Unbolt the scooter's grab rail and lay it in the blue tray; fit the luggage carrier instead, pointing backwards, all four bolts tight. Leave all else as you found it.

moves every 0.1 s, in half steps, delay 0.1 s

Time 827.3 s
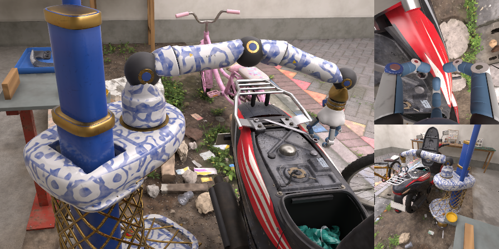C529 R625673529494600504583507445028t500478632i519511633m481511632e550591533

R494500490t500499500
hold
Rt500499501
Rt500499501
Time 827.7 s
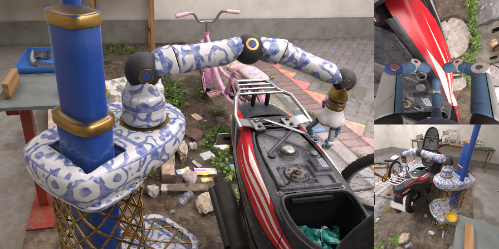C529 R625673528494600504583507445028t500478632i519511633m481511632e550590533

R499502496
R496498490500500500500t500499501
R493496482500502500500
R490494479500506500500
R490494479500508500500t500499501
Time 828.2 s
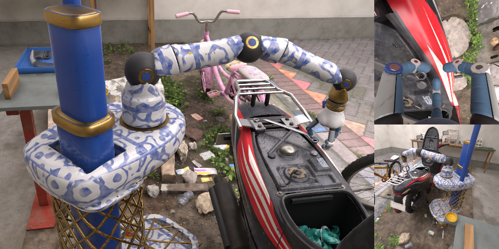C529 R623672525494600504581507442029t500478632i519511633m481511632e549588533

R493496485
hold
hold
R494498487500502500500
